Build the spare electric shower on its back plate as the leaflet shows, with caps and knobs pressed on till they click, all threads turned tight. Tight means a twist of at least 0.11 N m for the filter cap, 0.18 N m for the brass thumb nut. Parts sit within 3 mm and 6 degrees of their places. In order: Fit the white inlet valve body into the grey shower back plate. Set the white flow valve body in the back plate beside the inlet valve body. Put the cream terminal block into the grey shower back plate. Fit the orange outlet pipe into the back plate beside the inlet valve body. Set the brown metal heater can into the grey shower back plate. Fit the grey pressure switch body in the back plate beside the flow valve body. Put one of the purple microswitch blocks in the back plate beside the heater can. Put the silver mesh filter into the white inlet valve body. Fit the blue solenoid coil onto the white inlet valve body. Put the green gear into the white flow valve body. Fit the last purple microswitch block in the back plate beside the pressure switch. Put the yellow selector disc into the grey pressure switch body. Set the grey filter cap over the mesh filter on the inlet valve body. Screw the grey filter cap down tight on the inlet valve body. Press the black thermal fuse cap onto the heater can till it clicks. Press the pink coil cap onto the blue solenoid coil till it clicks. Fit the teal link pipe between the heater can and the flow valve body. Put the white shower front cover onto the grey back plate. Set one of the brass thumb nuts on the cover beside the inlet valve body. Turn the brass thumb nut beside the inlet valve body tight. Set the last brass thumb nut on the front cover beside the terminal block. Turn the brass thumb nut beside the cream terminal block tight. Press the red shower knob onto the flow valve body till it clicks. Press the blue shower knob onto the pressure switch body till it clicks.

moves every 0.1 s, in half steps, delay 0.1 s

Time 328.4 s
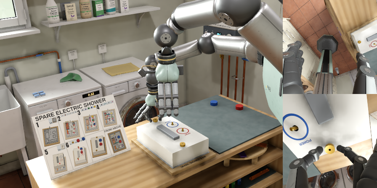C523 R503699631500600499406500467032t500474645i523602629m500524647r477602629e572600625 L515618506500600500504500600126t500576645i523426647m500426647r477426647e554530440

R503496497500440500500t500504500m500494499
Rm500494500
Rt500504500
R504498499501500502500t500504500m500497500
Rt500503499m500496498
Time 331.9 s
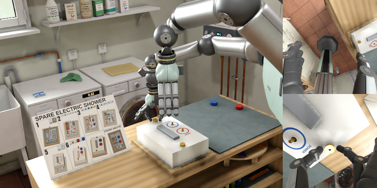C523 R503699632500600500400500500032t500474645i523601630m500524647r477602630e573601625 L515618506500600500504500600126t500576645i523426647m500426647r477426647e554530440

R504496499500394500500i500501499
R503496497500396500500
R502496495500394500500r500502498e487484494
R503498497500400500500t500502500m500498500r500502498
R502496499500438500500t500505500m500495500
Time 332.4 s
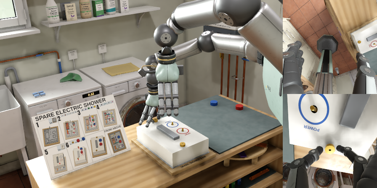C523 R504699631500600499446499416032t500474645i523602629m500524647r477600631e572597626 L515618507500600500504500600126t500576645i523426647m500426647r477426647e554530440

hold
Rt500505500m500495500
R503498497t500502499m500496499
Rt500506498i500498502m500490497r500501499
Rt500510497i500495504m500484494r500497502
Rt500512496i500494505m500482493r500494504
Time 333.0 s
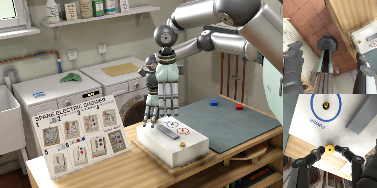C523 R504699631500600499462499408021t500480644i523602630m500518646r477599632e572596625 L515618507500600500504500600126t500576645i523426647m500426647r477426647e554530440

Ri500494505r500494505
R504498499500504500500t500513496i500494505m500482493r500496503
R504498499500516500500i500493505r500498501
R503498497500552500500t500512496i500493504
R503498497500586500500i500493504
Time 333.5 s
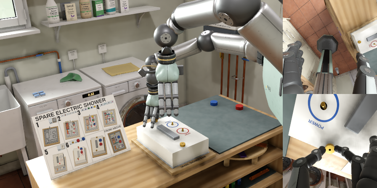C523 R504699631500600499452499412018t500481645i523592637m500517646r477588640e572597625 L515618506500600500504500600126t500576645i523426647m500426647r477426647e554530440

R501500497500600500500i500493504r500502499
R501500497500602500500i500494504
R503498497500604500500i500494503e499512496
R504500499500604500500i500494503
R504500499502602499500i500494503
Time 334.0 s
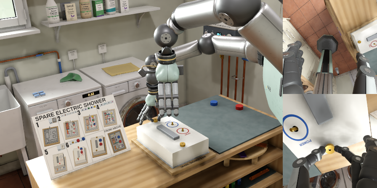C523 R504699631500600499401500487019t500481645i523583643m500517646r477588641e572600626 L515618506500600500504500600126t500576645i523426647m500426647r477426647e554530440

R503500497502604499500
R503500497500606500500e493512494
R503500497500606500500t500509497m500486495
R503500497500604500500t500503499i500501500m500495498
R503500497500596500500t500499500i500501499m500500501
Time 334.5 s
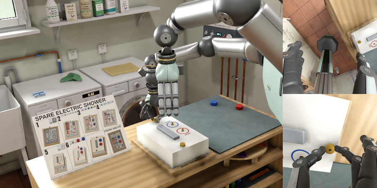C523 R503699631500600499434501575019t500481644i523578645m500518646r477589640e573603625 L515618507500600500504500600126t500576645i523426647m500426647r477426647e554530440

R504500499500560500500m500501500
Rt500498500
Rm500500499
Rt500497500m500502499
Rt500494500i500508496m500505500r500505497
Rt500495500i500512494r500506496
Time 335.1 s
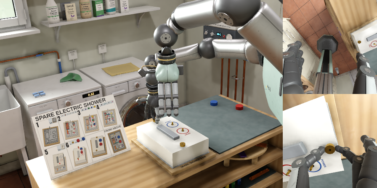C523 R504699632500600499465501594024t500479645i523579644m500520646r477589640e573605625 L515618507500600500504500600126t500576645i523426647m500426647r477426647e554530440

R501496497501494502500t500497500i500517490r500511492
R500494496501458502500m500501500e493490498
R502494495500420500500i500511492r500508494
R503494497502402499500i500508494r500504497
R503496497500400500500i500506495r500504496
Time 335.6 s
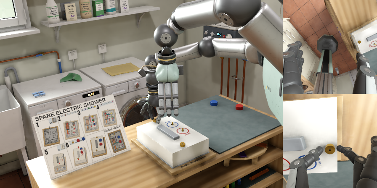C523 R503699631500600499438501579032t500474645i523596634m500524646r477598633e573603625 L515618507500600500504500600126t500576645i523426647m500426647r477426647e554530440

R504496499500400500500r500503497
R504498499500398500500
R503498497500400500500e492488495
R503496497500398500500
R503496497501398502500
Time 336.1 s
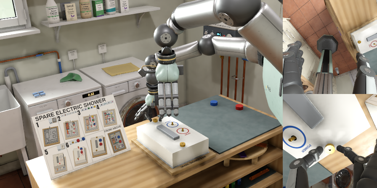C523 R504699631500600499400500495032t500474645i523602629m500524646r477602629e573601626 L515618507500600500504500600126t500576645i523426647m500426647r477426647e554530440

R504498499500400500500
R504496499500398500500e487486494
R501496497500406500500t500501500m500499500
R501496497500442500500t500505500m500496500
hold
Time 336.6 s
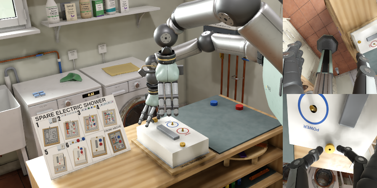C523 R504699631500600499438499422032t500474645i523602629m500524646r477602629e572597625 L515618507500600500504500600126t500576645i523426647m500426647r477426647e554530440

Rm500496500
Rt500501500m500499500
Rt500503499i500499501m500496499r500499501
Rt500507497i500495504m500489496r500495504
Rt500511496i500494505m500483493r500494505
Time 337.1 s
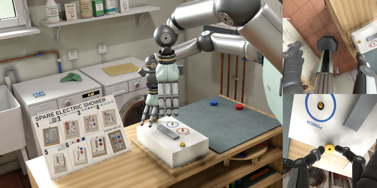C523 R503698632500600499452499412024t500478645i523602629m500520646r477602629e572597625 L515618507500600500504500600126t500576645i523426647m500426647r477426647e554530440

R503498497t500511496i500494505m500484494r500494505
R503498497500504500500t500512496i500494505m500484494r500494505
R503498497500516500500i500493505r500494505
R503498497501550502500i500493505r500493505
R503498497501582502500i500493504r500493504
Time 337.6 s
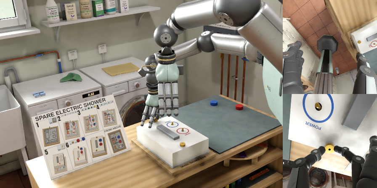C523 R503699631500600499448499415019t500480644i523594636m500517645r477594636e572597625 L515618506500600500504500600126t500576645i523426647m500426647r477426647e554530440

R503498497500596500500i500493504r500493504
R503498497500600500500i500493504r500493504e494510496
R503500497500600500500i500493504r500493504
R503498497500600500500i500493504r500493504
R503498497500598500500
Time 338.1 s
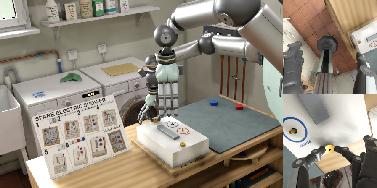C523 R503699632499600499400499493019t500480644i523583643m500517645r477583643e573600626 L515618506500600500504500600126t500576645i523426647m500426647r477426647e554530440

R503500497500600500500
R503500497500600500500
R501498497500598500500t500508498i500499500m500487496e493508492
R500500496500600500500t500503499i500500499m500496499
R502500495500592500500t500499500i500501500m500501500r500501500
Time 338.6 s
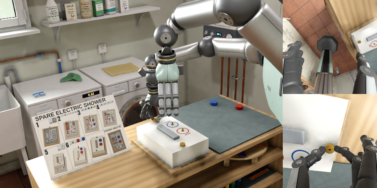C523 R503699632500600500436500577019t500480644i523578645m500517646r477579645e573603625 L515618507500600500504500600126t500576645i523426647m500426647r477426647e554530440

R503500497500556500500
Rt500499500
R501498497500504500500t500499500m500500499
Rt500497500m500502500r500499500
Rt500496500
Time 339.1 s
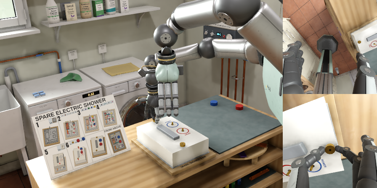C523 R503699631501600499466501594023t500479644i523580645m500520646r477580645e573605625 L515618506500600500504500600126t500576645i523426647m500426647r477426647e554530440

Rt500497500
R503496497501490502500i500506496m500502500r500507496
R504496499501450502500t500499500i500511493r500513492
R504496500500410500500t500499501i500513492m500502501r500514492
R504496499500390500500i500513491m500502501r500513491e490484497
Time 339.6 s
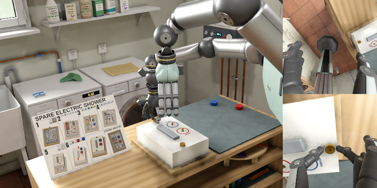C523 R503699631500600500451500587029t500476644i523584642m500522646r477584642e573604625 L515618506500600500504500600126t500576645i523426647m500426647r477426647e554530440

R503496497500384500500t500499501i500512491r500512491
R503496497500384500500t500499500i500510492r500505495
R503496497500384500500r500508493
R504498499500382500500i500504497
R504496499500384500500r500505495e487484494
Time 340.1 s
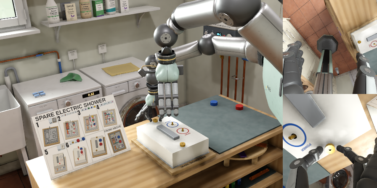C523 R504699631500600499401500489032t500474645i523601630m500524647r477598633e573601626 L515618506500600500504500600126t500576645i523426647m500426647r477426647e554530440

R504496499500384500500r500504496
R503496497500392500500t500502500m500498500r500502498
R503498497500432500500t500505500m500495500
hold
Rt500505500m500495500
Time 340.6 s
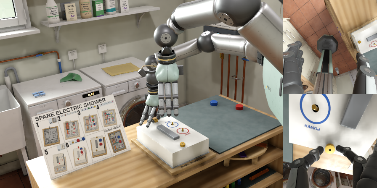C523 R504699632500600499442499418027t500476645i523603629m500521647r477599632e572598625 L515618506500600500504500600126t500576645i523426647m500426647r477426647e554530440

R504496499500500500500t500502499m500497499
Rt500506498i500497503m500490497r500501499
Rt500508497i500494505m500486495r500497502
R503498497i500494505r500494504
Rt500508498i500494505m500485495r500494504
R502498499501506502500t500509498i500494505r500497503
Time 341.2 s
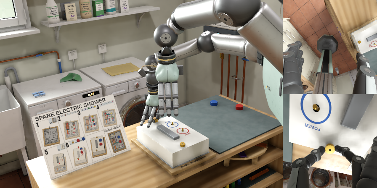C523 R504699631500600498442499418021t500480644i523598633m500518646r477594636e572598625 L515618506500600500504500600126t500576645i523426647m500426647r477426647e554530440

R502498499501518502500i500494505r500499500
R504498499500554500500t500509497i500494505
R501500497500592500500t500510496m500483493r500498501
R501500497500610500500t500511496m500481492r500494504
R502500499500614500500r500493504e494510496
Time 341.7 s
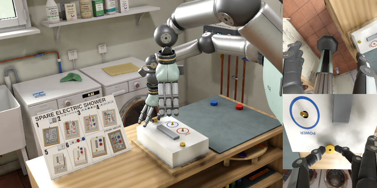C523 R504699631500600499416499446020t500480645i523590639m500518646r477589640e573599626 L515618506500600500504500600126t500576645i523426647m500426647r477426647e554530440

R502498499500612500500r500495503
R504498499500610500500i500501499r500498501
R504500499500614500500r500498501
R504500499500614500500t500508497i500501499m500485495r500499500
R504498499500614500500t500503499i500502499m500495499
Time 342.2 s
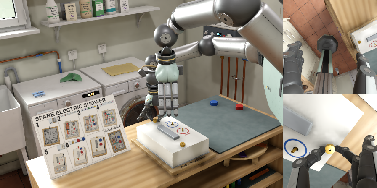C523 R503699631499600499412500548020t500480644i523586642m500518646r477583643e573603626 L515618506500600500504500600126t500576645i523426647m500426647r477426647e554530440

R504498499500606500500t500499500m500501500r500501499e492506495
R503500497500564500500
R500498496500524500500t500499500m500501500r500501500
Rt500499500m500501500
Rt500497500m500503500
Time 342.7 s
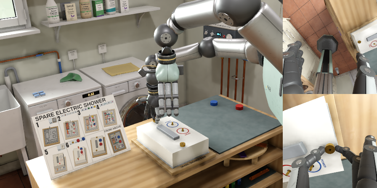C523 R504699632500600499466501594023t500479645i523587641m500520646r477582643e573604625 L515618507500600500504500600126t500576645i523426647m500426647r477426647e554530440

Rt500496500m500504500
Ri500504498r500504497
R504496499500492500500i500507495r500511493
R504496499500456500500i500511491r500515490
R504496499500416500500t500499500r500513491
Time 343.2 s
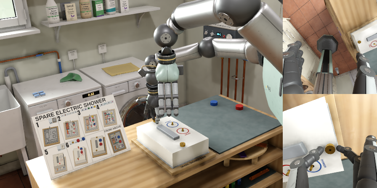C523 R503699632500600499463501593030t500475645i523590640m500524647r477586641e573604625 L515618506500600500504500600126t500576645i523426647m500426647r477426647e554530440

R503496497500396500500i500506495r500510492
R503496497500394500500i500506496r500506495
R503496497500394500500i500504497
R503498497500394500500i500504497r500502498
R503496497500394500500i500506495e492486495
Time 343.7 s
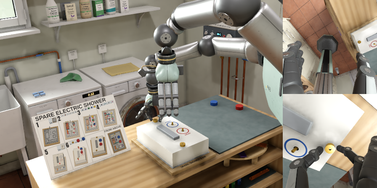C523 R504699632500600499408500539031t500475645i523596635m500524647r477601631e573602625 L515618506500600500504500600126t500576645i523426647m500426647r477426647e554530440

R503496497500394500500r500501499
R503496497501394502500
R504498499500392500500
R504498499500396500500e491486493
R503496497500402500500t500501500m500498500
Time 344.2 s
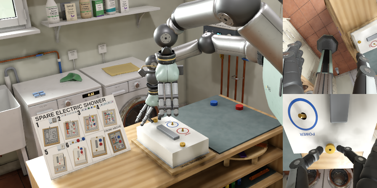C523 R504699632500600499418499443031t500475645i523602630m500524647r477603629e572599626 L515618506500600500504500600126t500576645i523426647m500426647r477426647e554530440

R503496497500440500500t500504500m500495500
hold
Rt500504500m500495500
R502498499500500500500t500504500
Rt500503499i500499500m500495498r500499501
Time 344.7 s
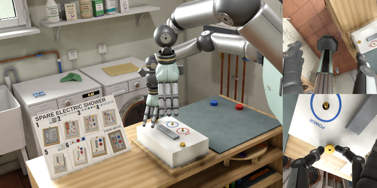C523 R504699631500600499462499408024t500478645i523602629m500519647r477603629e572597625 L515618506500600500504500600126t500576645i523426647m500426647r477426647e554530440

Rt500507498i500497502m500488496r500495504
Rt500511496i500494505m500481492r500494505
Ri500494505r500494505
R503498497501506502500t500511496i500495504m500481492r500494505
R503498497501518502500i500496503m500481493r500494505
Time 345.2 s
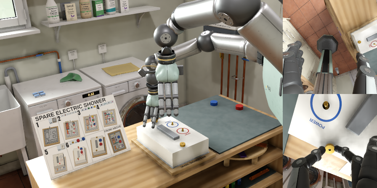C523 R504699632500600499462499408019t500480644i523594636m500517646r477597633e571597625 L515618506500600500504500600126t500576645i523426647m500426647r477426647e554530440

R504498499500550500500i500496503m500482493r500493505
R504498499500584500500r500493504
R504498499500600500500r500494504
R504498499500604500500r500493504e492510496
R504498499500604500500r500493504
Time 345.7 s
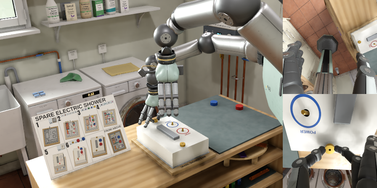C523 R504699631500600499418499442019t500481644i523590640m500517646r477588640e573599626 L515618506500600500504500600126t500576645i523426647m500426647r477426647e554530440

R503498497500604500500r500495502
R504498499500604500500r500497502
R504498499500604500500r500497501
R503498497500606500500
R503498497500604500500t500508497m500486495r500499500e493508494
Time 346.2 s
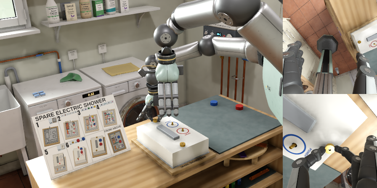C523 R503699632500600499403500526019t500481644i523590640m500517646r477582644e573602626 L515618506500600500504500600126t500576645i523426647m500426647r477426647e554530440

R503498497500604500500t500503499m500495498r500502499
R503498497500594500500t500499500m500501500
R503498497500560500500
R503498497500524500500t500499500
Rt500499500m500500499
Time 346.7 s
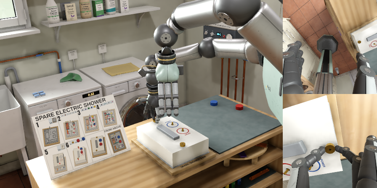C523 R504699632500600499464501593022t500480644i523590640m500519646r477581644e573605625 L515618507500600500504500600126t500576645i523426647m500426647r477426647e554530440

Rt500497500m500502500
Rt500496500m500503500
Rt500497500m500503500
R501496497500492500500i500503498m500503500r500505497
R501496497500456500500t500499500i500506495r500512493
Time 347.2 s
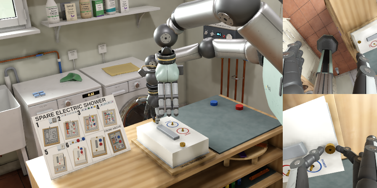C523 R504699631500600499465501594028t500476644i523590640m500522646r477581644e573605625 L515618506500600500504500600126t500576645i523426647m500426647r477426647e554530440

R501496497500420500500t500498500i500505496r500514492
R502494499500404500500t500498501i500504497r500513491
R504494499500398500500i500511491r500510492e492484496
R505496496500398500500i500511491r500505496
R503496497501398502500i500508493
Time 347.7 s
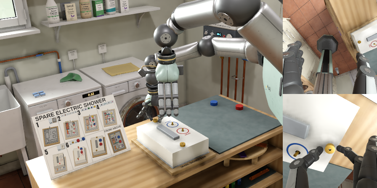C523 R503699632500600499414501551032t500474645i523594637m500524646r477596635e573603625 L515618507500600500504500600126t500576645i523426647m500426647r477426647e554530440

R503498497501400502500
R504498499500398500500i500504496r500504496
R502496499500398500500i500504496
R501496497500398500500i500504496e491486493
R503498497502398499500
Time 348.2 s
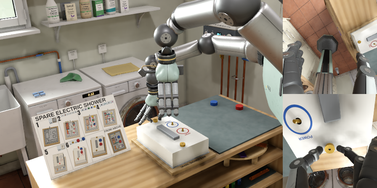C523 R504699632500600499414499450032t500474645i523599633m500524646r477599632e573600626 L515618507500600500504500600126t500576645i523426647m500426647r477426647e554530440

R503496497500404500500t500502500m500499501
R506498498500440500500t500505500m500496501
R504498499t500505500m500496500
Rt500505500m500494500
R501496497500500500500t500503499i500504496m500496498
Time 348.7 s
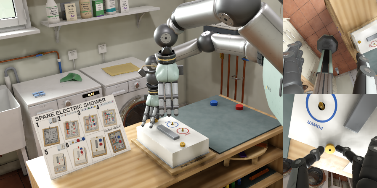C523 R504699632500600499453499412025t500478645i523598633m500521647r477598633e572598625 L515618506500600500504500600126t500576645i523426647m500426647r477426647e554530440

Rt500506498i500502498m500490497r500502498
Rt500511496i500499501m500483494r500499501
Rt500513496i500496503m500481493r500496503
Rt500512496i500495504r500495504
R503498497501506502500t500512496i500495504r500494504
R503498497501518502500i500495504m500482493r500494504
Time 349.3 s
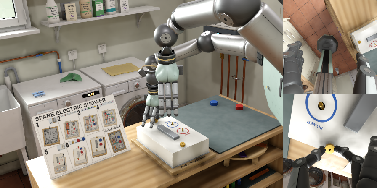C523 R504699632500600499453499412019t500480644i523595636m500517646r477595635e572598625 L515618506500600500504500600126t500576645i523426647m500426647r477426647e554530440

R503498497500550500500
R501498497500582500500r500495503
R501498497500596500500r500495503e492508495
R503498497500598500500
R503498497500600500500r500496502
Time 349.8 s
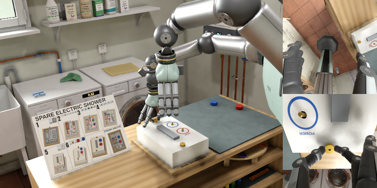C523 R503699631500600499414499448019t500481644i523588641m500517646r477587641e572599626 L515618506500600500504500600126t500576645i523426647m500426647r477426647e554530440

R502498499500600500500
R502498499500602500500r500497502
R503498497500600500500r500497501
R503498497500598500500
R501498497500600500500t500509497i500501499m500486495r500499500e491508493
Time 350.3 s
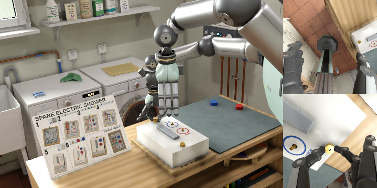C523 R503699632500600499405500530019t500480645i523588641m500517646r477583643e573603625 L515618506500600500504500600126t500576645i523426647m500426647r477426647e554530440

R501498497500598500500t500503499i500501500m500495499r500502499
R503498497500592500500t500499500m500501500
R503500497500558500500i500501499
Rt500499500
Rt500499500i500499501m500500499
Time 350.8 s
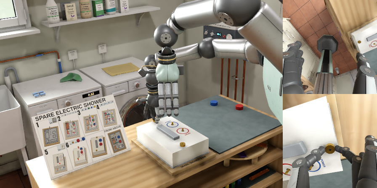C523 R503699632500600499464501593022t500479645i523587641m500519646r477582643e573605625 L515618506500600500504500600126t500576645i523426647m500426647r477426647e554530440

Rt500497500i500498502m500502500
Rt500495500i500499501m500504500
Ri500501500
R503496497500492500500t500498500i500506496r500507496
R503494497500454500500t500499500i500507495r500513492
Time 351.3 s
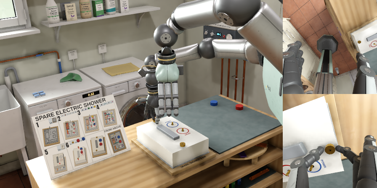C523 R503700632500600499465501594028t500476645i523586642m500522646r477582643e573605625 L515618507500600500504500600126t500576645i523426647m500426647r477426647e554530440

R503494497501410502500i500511492m500501500r500513491
R504496499501390502500i500508494r500513491e494484500
R504496499500386500500r500509493
R504496499500386500500i500504496r500506495
R503496497500386500500i500504496r500502498
